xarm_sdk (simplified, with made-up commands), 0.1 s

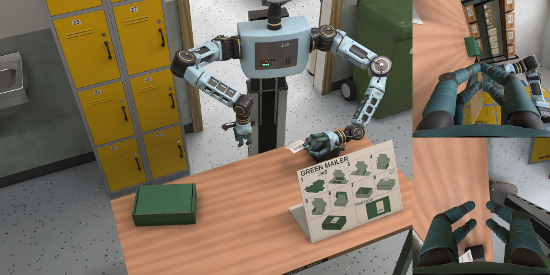R 405 -197 972, -14 -3 -99, -97 -18 14, 18, tips 19 -18 130, 19 16 130, -19 17 130, -19 -17 130. L 494 74 972, 25 -97 -6, -22 -12 97, 0, tips 19 5 131, 19 -8 130, -19 -5 131, -19 8 131. Base. Camera 1801 -342 2223, -76 -1 -65, 6 99 -8
right.set_servo_cartesian([404.5, -196.8, 971.8, 172.0, -0.1, -79.7])
right.set_gripper_position(134)
right.move_thumb(18.7, -17.7, 130.2)
right.move_index(18.6, 16.2, 130.2)
right.move_middle(-18.6, 16.5, 129.9)
right.move_ring(-18.6, -16.6, 130.0)
left.set_servo_cartesian([494.1, 74.3, 971.7, 93.7, -14.0, 13.6])
left.set_gripper_position(0)
left.move_thumb(18.5, 5.0, 130.7)
left.move_index(18.6, -8.1, 130.3)
left.move_middle(-18.6, -4.7, 130.9)
left.move_ring(-18.6, 8.4, 130.7)
base.move(0.0, 0.0, 0.0)

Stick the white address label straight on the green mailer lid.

right.set_servo_cartesian([404.3, -197.2, 971.5, 171.9, 0.0, -79.7])
right.set_gripper_position(165)
right.move_thumb(18.7, -19.3, 130.7)
right.move_index(18.6, 19.1, 130.9)
right.move_middle(-18.6, 19.2, 130.6)
right.move_ring(-18.6, -19.6, 130.7)
left.set_servo_cartesian([516.3, 8.8, 974.0, 93.7, -13.9, 12.6])
left.move_thumb(18.5, 3.5, 130.1)
left.move_index(18.6, -4.0, 129.5)
left.move_middle(-18.6, -0.1, 128.8)
left.move_ring(-18.6, 3.7, 129.2)
